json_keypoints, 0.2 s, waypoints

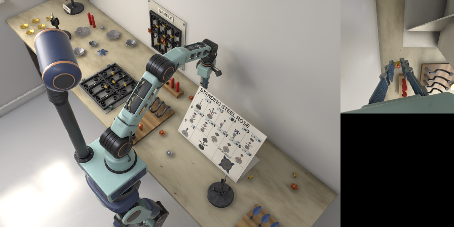R 635 49 167, 0 0 -100, -96 -26 0, 22. Base. Camera -289 -684 1468, 41 45 -80, 73 -68 0
{"arm": {"points": [635.0, 49.1, 287.2, 655.0, 54.8, 167.2, 614.4, 43.7, 167.3]}, "base": [0.0, 0.0, 0.000]}

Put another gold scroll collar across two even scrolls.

{"arm": {"points": [617.3, 107.1, 296.0, 626.3, 111.2, 176.0, 607.8, 103.4, 176.1]}, "base": [-0.1, 0.1, 0.000]}
